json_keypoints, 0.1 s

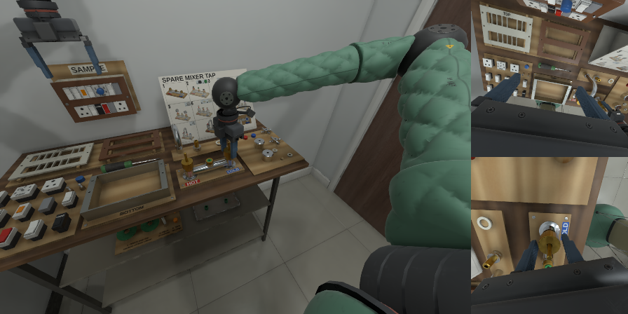R 615 -209 919, 0 0 -100, -96 -28 0, 47. L 827 185 1176, 0 0 -100, 0 -100 0, 110. Base. Head -23 38. Camera 142 -35 1293, 72 -31 -62, -39 -92 0
{"right": {"points": [614.7, -209.2, 1039.4, 646.8, -199.9, 919.4, 582.2, -218.8, 919.5]}, "left": {"points": [827.8, 185.2, 1296.2, 827.5, 120.4, 1176.0, 827.5, 250.4, 1176.3]}, "base": [0.0, 0.0, 0.000], "head": [-0.402, 0.663]}

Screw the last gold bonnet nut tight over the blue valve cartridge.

{"right": {"points": [614.9, -209.6, 1039.5, 638.6, -186.0, 919.5, 590.8, -233.3, 919.6]}, "left": {"points": [827.7, 185.4, 1296.1, 827.5, 120.6, 1176.1, 827.4, 250.6, 1176.2]}, "base": [0.1, -0.1, 0.000]}
